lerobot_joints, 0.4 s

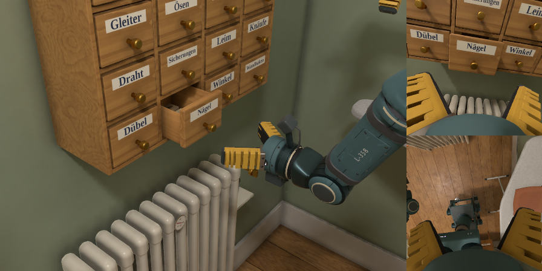R joints -19 25 -16 66 -13 92 5, 575 -218 250, 0 0 -100, 0 -100 0, 87. L joints -18 52 -13 106 10 -65 -14, 725 89 21, 100 -1 0, -1 -100 0, 87. Torso joints 113. Camera 327 695 476, 54 -66 -52, -77 -64 1
{"right_j1.pos": -19.3, "right_j2.pos": 25.3, "right_j3.pos": -15.6, "right_j4.pos": 65.8, "right_j5.pos": -13.4, "right_j6.pos": 91.5, "right_j7.pos": 4.9, "right_grip.pos": 100, "left_j1.pos": -17.7, "left_j2.pos": 51.8, "left_j3.pos": -13.1, "left_j4.pos": 105.8, "left_j5.pos": 10.0, "left_j6.pos": -65.2, "left_j7.pos": -13.8, "left_grip.pos": 100, "t1.pos": 113.2}

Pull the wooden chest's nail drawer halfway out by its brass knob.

{"right_j1.pos": -19.3, "right_j2.pos": 25.3, "right_j3.pos": -15.6, "right_j4.pos": 65.9, "right_j5.pos": -13.4, "right_j6.pos": 91.5, "right_j7.pos": 4.9, "right_grip.pos": 100, "left_j1.pos": -18.4, "left_j2.pos": 49.8, "left_j3.pos": -13.0, "left_j4.pos": 111.5, "left_j5.pos": 10.3, "left_j6.pos": -69.0, "left_j7.pos": -13.7, "left_grip.pos": 100, "t1.pos": 113.1}
